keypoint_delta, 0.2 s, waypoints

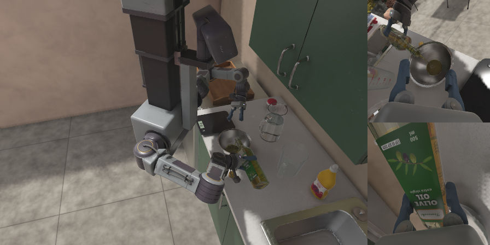R 283 967 688, 89 41 20, -40 91 -10, 65. L 249 923 947, -28 57 -77, -57 55 61, 72. Base. Camera 1101, -2 71 71, 100 3 0

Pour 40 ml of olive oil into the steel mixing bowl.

R496507498497509497503491507 L500500500 B500500500
